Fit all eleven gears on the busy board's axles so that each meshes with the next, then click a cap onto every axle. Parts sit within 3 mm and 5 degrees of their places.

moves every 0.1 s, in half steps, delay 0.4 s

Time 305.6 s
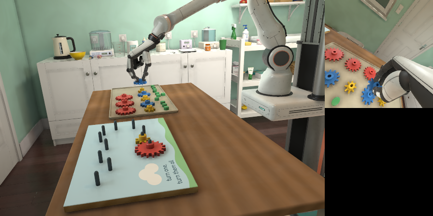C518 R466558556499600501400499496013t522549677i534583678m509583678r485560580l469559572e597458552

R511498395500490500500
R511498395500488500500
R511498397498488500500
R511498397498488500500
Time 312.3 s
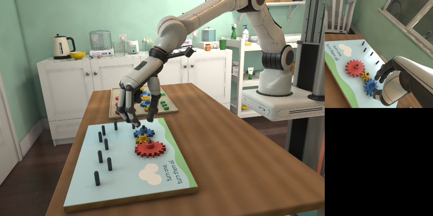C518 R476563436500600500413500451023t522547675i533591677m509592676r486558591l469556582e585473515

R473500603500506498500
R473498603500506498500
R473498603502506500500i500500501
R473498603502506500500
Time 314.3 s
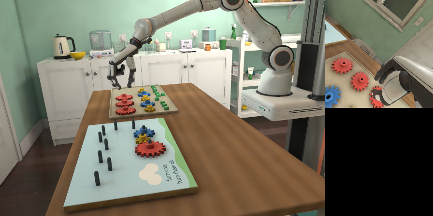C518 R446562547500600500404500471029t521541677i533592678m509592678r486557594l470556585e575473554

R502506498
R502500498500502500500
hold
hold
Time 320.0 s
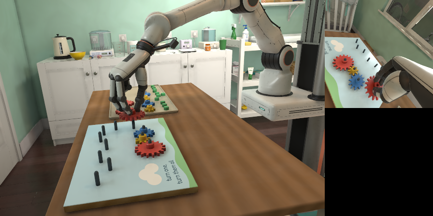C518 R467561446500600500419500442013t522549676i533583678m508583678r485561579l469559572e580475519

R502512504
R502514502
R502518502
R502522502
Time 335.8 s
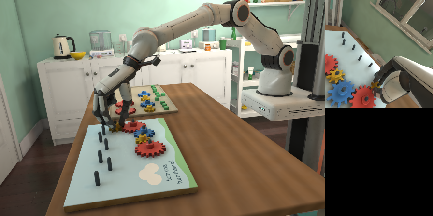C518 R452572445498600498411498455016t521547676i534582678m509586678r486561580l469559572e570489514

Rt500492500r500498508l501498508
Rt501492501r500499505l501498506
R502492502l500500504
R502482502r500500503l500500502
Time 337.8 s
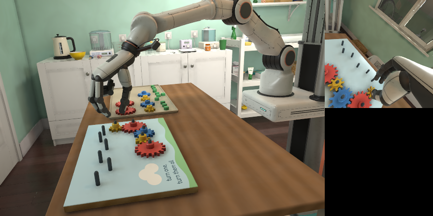C518 R453560439498600498411498455031t522540677i534592678m509592678r486557594l470555585e573487506

B504564500
B504564501
B504562501
B503556500
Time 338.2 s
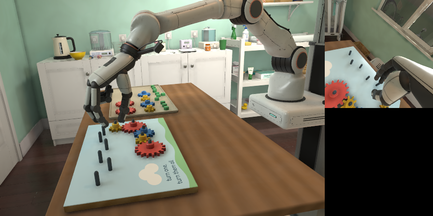C518 R456560415498600498411498455031t522540677i534592678m509592678r486557594l470555585e575487481

R500496506500500500500 B503551500
B502542500
B502531500
B501519500
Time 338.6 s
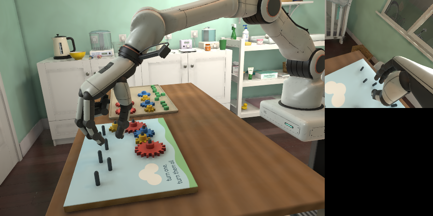C518 R459560387498600499411498454031t522540677i534592678m509592678r486557594l470555585e578487454

B501508501
hold
hold
hold
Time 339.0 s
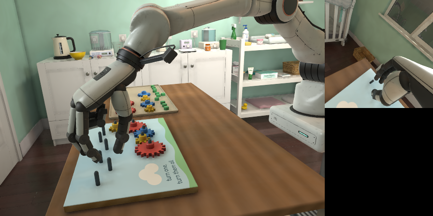C518 R461560371498600499411498454031t522540677i534592678m509592678r486557594l470555585e580487440

hold
R503498524500502500500
R506496550500504500500
R508496576500506500500
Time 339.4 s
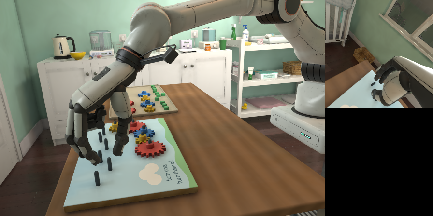C518 R461560370498600499411498454031t522540677i534592678m509592678r486557594l470555585e580487440

R510496590500508500500
R511498604500510500500
R511496608500510498500
R511498610502510498500
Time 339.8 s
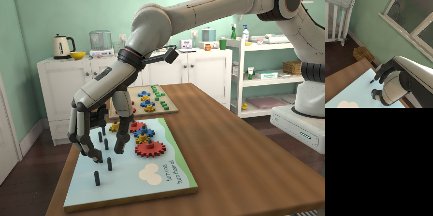C518 R461560377498600499410498456031t522540677i534592678m509592678r486557594l470555585e583481444

R511498608502512498500
R511498610502512498500
R511498610502512498500
R511498610502512498500
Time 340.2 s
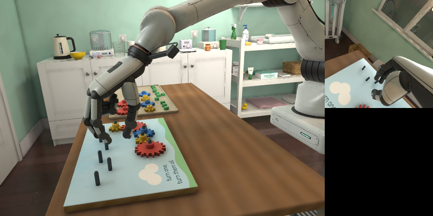C518 R464560399498600498407498463031t522540677i534592678m509592678r486557594l470555585e589471454

R511498610502512498500
R511498608502514498500
R511498606502514498500
R511496608502512500500
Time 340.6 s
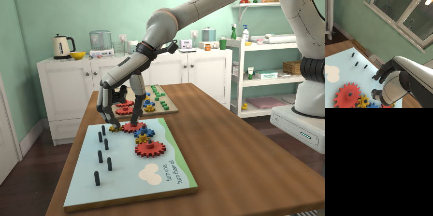C518 R466560422498600499404498471031t522540677i534592678m509592678r486557594l470555585e594466463

R511498610502512500500
R511500608502512498500
R511498608502514498500
R511498608502514498500
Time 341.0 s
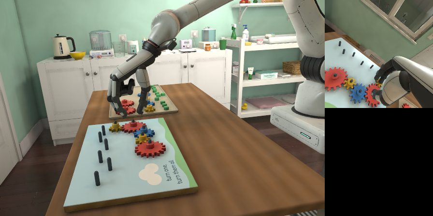C518 R468560446499600499402499481031t522540677i534592678m509592678r486557594l470555585e598462470

R511498608502512500500
R511498608502512500500
R511498608502512500500
R511498608502512498500
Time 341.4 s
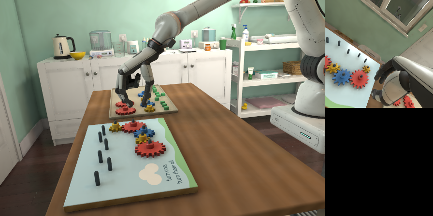C518 R471560470499600499400499491031t522540677i534592678m509592678r486557594l470555585e601460476

R511500608502510498500
R509504606502510500500
R511514598502510500500
R510528576502508500500
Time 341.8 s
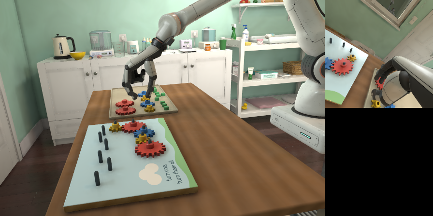C518 R473560493499600499400499500031t522540677i534592678m509592678r486557594l470555585e602460482

R506536552502506500500
R505534526502504500500
R502524508
R502510500
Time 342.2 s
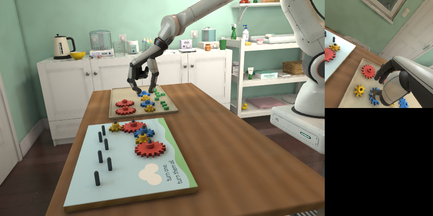C518 R475562515500600500400500507031t522540677i534592678m509592678r486557594l470555585e600462489

R502502500
hold
hold
hold
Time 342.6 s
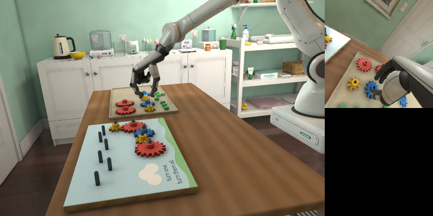C518 R475569520500600500400500509031t522540677i534592678m509592678r486557594l470555585e598464490

hold
R502498498
R502498496
R502498496
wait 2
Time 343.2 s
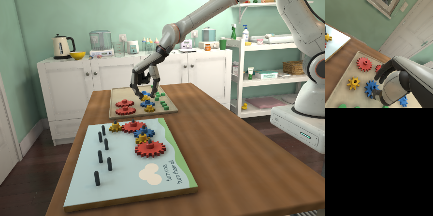C518 R475569520500600500400500509030t522540677i534592678m509592678r486557594l470555585e598464490

R506512502
R508526504500502502500
R506528504
R502516502
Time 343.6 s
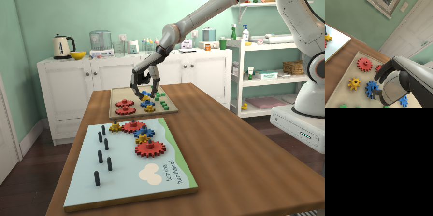C518 R475569520500600500400500509030t522540677i534592678m509592678r486557594l470555585e598464490

R502506500
R502504500
hold
hold
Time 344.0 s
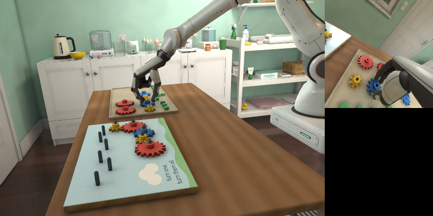C518 R476575521499600500401499510030t522540677i534592678m509592678r486557594l470555585e597465491

Rt499502500i500499500m500498500
Rt499505500i500495500m500494500
hold
Rt500505500i500495500m500494500
Rt500505500i500495500m500494500
Rt500505500i500495500m500494500
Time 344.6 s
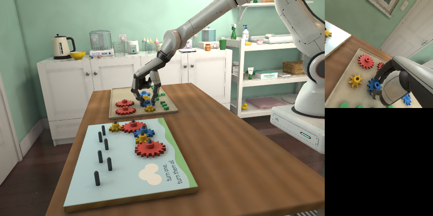C518 R476575521499600500401499510029t522541677i534592678m509591678r486557594l470555585e597465491

Rt500506500i500495500m500499499
Rt500503499i499499500m500497499
Rt501509497i499497498m500495497r500500498l500501498
Rt501514495i498495497m500491496r500500496l501500496
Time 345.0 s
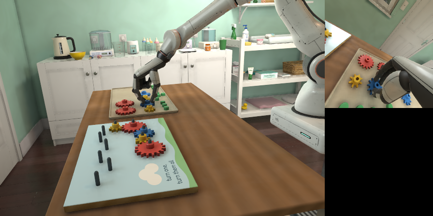C518 R476575521499600500401499510017t521546677i534585678m509584679r486557594l470555585e597465491

Rt501516495i499493497r500500496l501501496
R502488498r500500496l501501496
R502470498r500500496l501501496
R500444492500498502500r500500496
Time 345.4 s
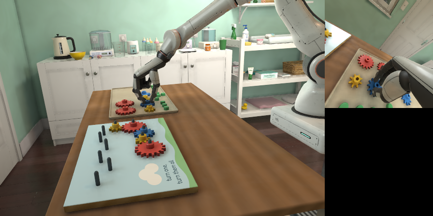C518 R476575521499600500401499510015t522547677i534583678m509583678r486557593l470556584e597465491

R495428482m499492497r500501496l500501497
R484432455500498500500r499501496l500500497
R474450425500496498500r499501496l500501497
R468472407500494498500
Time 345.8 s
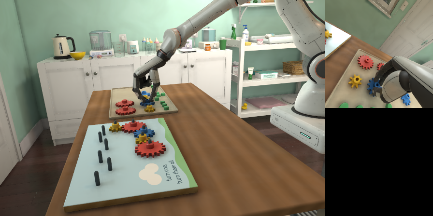C518 R476571520499600500401499510013t522548676i534583677m509583678r486557587l471557578e599463490

R465486404500494500500t500514496r500502497l500501498
R465494402500494500500
R465496400500494500500l500501498
R465498400498494500500r499502499
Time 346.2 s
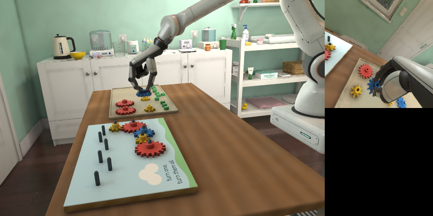C518 R472559508499600500400499507013t522549676i534583677m508583678r486558582l470558574e600462485

R465498400498494502500
R463498400500494502500
R465498402500494502500
R465498402498494500500
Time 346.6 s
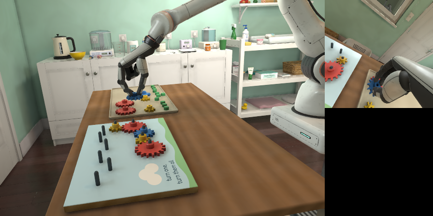C518 R463558487500600501400500503013t522549676i534583677m508583678r486560580l469559572e594464479

R465498402498494500500
R465498402498494502500
R465498404500496502500
R470500417500496502500
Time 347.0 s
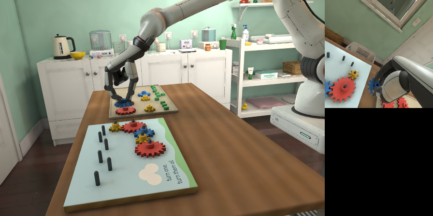C518 R455558465500600501400500499013t522549676i534583677m508583678r485561580l469559572e588469472

R477506433498496502500
R486510457
R493512476
R498508494
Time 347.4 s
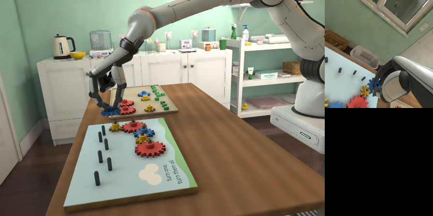C518 R447558444501600501400501495013t522549676i534583677m508583678r485561580l469559572e580477464

R500504500
hold
Rt499514496i498494499
hold
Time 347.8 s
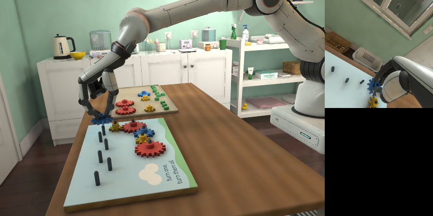C518 R444560435500600500400500494013t522549676i534583677m508583678r485561580l469559572e577480461

hold
hold
R502496504
hold
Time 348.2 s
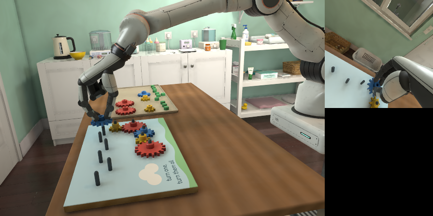C518 R444561435500600500400500494013t522549676i534583678m508583678r485561580l469559572e577480461

hold
hold
R502502502498492500500
R504504502498486502500
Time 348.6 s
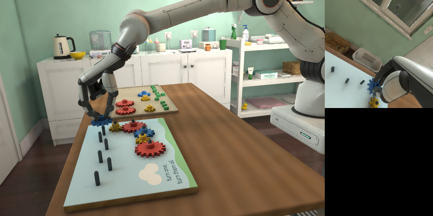C518 R444561435500600500400500494013t522549676i533583678m508583678r485561580l469559572e577480461

R504506506496484502500
R502504506496484502500
R502506504496490500500t498514496
R502508500
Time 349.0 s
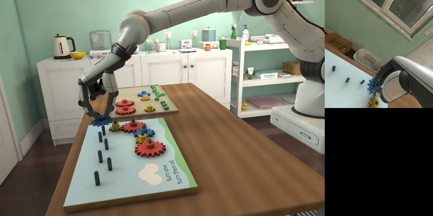C518 R444561435499600499401499488013t522549676i533583678m508583678r485561580l469559572e577480462

R502510502
R502512502
R502516502
R502520500
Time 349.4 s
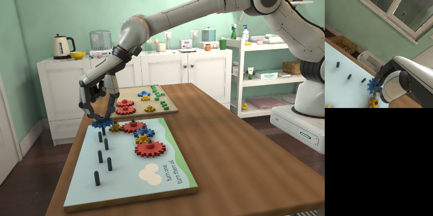C518 R444563436499600497402499481013t521549676i533583678m508583678r485561580l469559572e577480464

R502522500
R502520500
R500516502
R500512502
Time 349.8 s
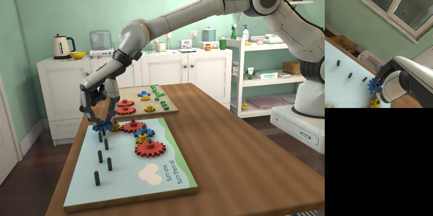C518 R444567436499600497402499481013t521549676i533583678m508583678r485561580l469559572e576481464

R502508502
R502504500
R502502500
hold
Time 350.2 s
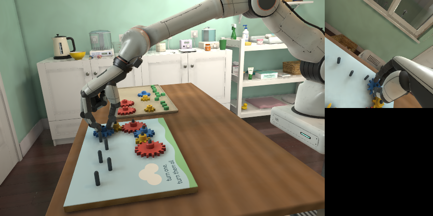C518 R444571436499600497402499481013t521549676i533583678m508583678r485561580l469559572e575482464

R502500502
hold
Rt499510497i499496499m500494498
Rt500503499i500499499m500498499
Rt500499500i500501500m500501500
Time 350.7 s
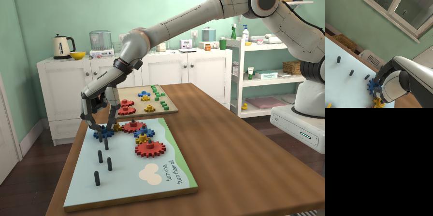C518 R444572436499600497402498481014t521548677i534583678m508583678r485561580l469559572e575482464

Rt500499500i500501500
Rt500498500i500502500m500502500
Rt500498500i500503500m500503500
Rt500494500i500506500m500507500r500499502l500499502
Rt500492500i500508500m500509500r500498506
Rt500491500i500505500m501509500r500498505l501497507
Rt500496500r500498509l501498505
R502496500t501500500m501504500l502497505
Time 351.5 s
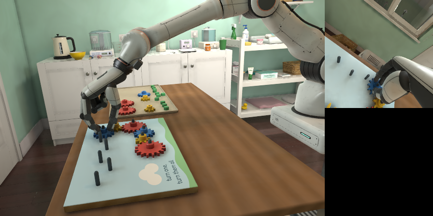C518 R444572436499600497402499481020t521546676i534587678m508587678r485561580l469559572e575482464

R502482500t500502500m501500500r500499507l501499506
R502464504t500502500m500498500r500500503
R511448523500504502500m500497500r500500502
R524446545500508500500t500501500m499497500r500500501
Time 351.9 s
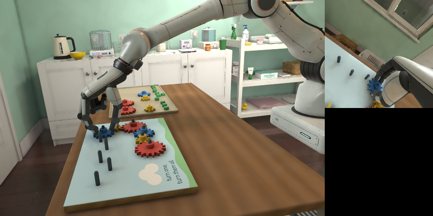C518 R444572436499600497402499481034t521538676i534592678m509596678r486557590l469556579e575482464

R539464570500512500500l500500501
R548486588502514498500
R553496598502518498500
R555498597502518498500
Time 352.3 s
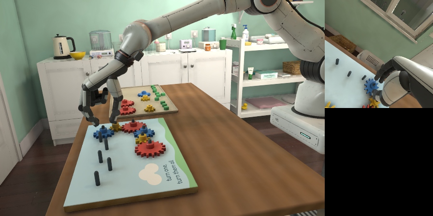C518 R447563441498600497401498484031t521540676i534592678m509593678r486557593l470555584e580477466

R555500600502518498500
R553498600502520496500
R555498600504520496500
R555500598504520498500
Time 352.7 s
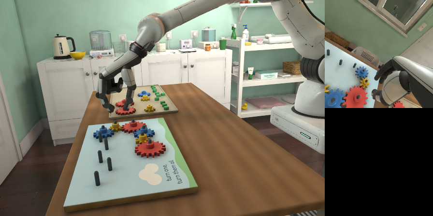C518 R458561460498600498400498497030t521541676i534592678m509592678r486557594l469555585e591467472

R553502598504520498500
R551506594502518496500
R542518578502514496500
R533530557504510498500
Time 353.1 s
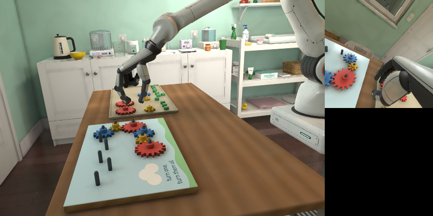C518 R469561482498600498401498512030t521541676i534592678m509592678r486557594l469555585e600461477

R519532531504506498500
R509526512
R502516504
hold
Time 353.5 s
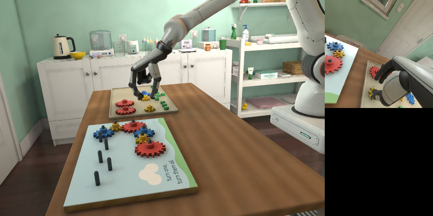C518 R478565499499600499403500523030t521541676i534592678m509592678r486557594l469555585e605459481

hold
hold
hold
hold
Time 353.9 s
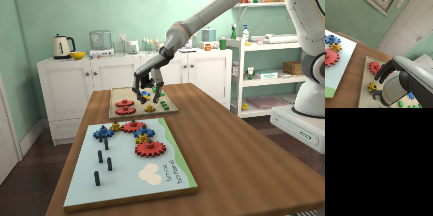C518 R479569501500600500403500524030t521541676i534592678m509592678r486557594l469555585e604459481

R502498498
hold
hold
R502498500
hold
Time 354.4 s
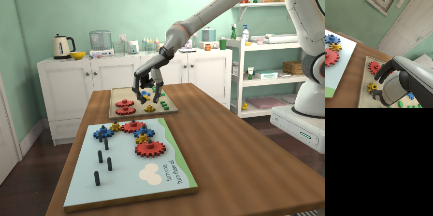C518 R479569500500600500403500524030t521541676i534592678m509592678r486557594l469555585e604459481

hold
R502512502500502502500
R504524504
R504526504500500502500
R502516502
R502510500
hold
